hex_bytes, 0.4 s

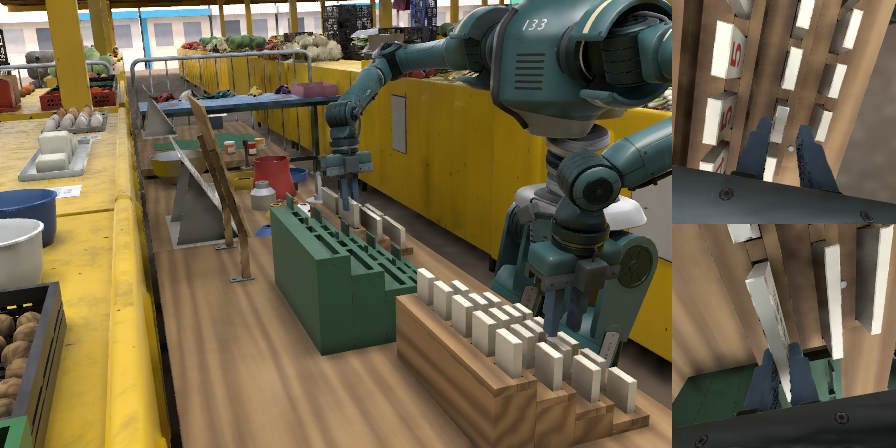R 16 391 1462, 6 98 -17, 95 0 30, 11. L 289 393 803, -4 99 16, 95 -1 30, 25. Base. Camera 516, -1 29 96, 100 5 0

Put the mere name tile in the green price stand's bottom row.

4C387471A800800800FFF800800800800800800C4D800800800
